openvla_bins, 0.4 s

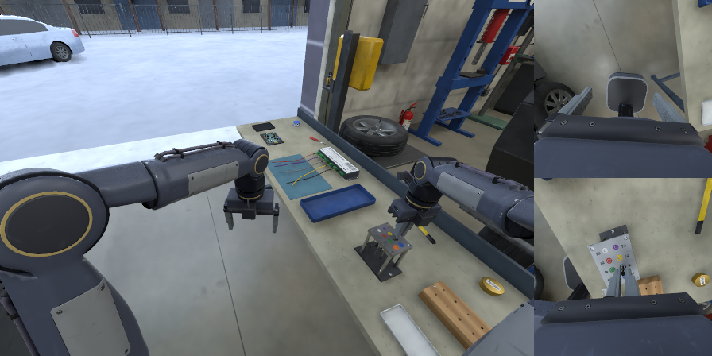R 397 161 638, 0 79 61, 99 -9 12, 7. L -40 133 592, 0 79 62, 100 5 -7, 110. Base. Camera 686, 0 -79 -62

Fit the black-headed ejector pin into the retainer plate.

128 141 138 128 128 128 0 128 128 128 128 128 128 255 128 128 128
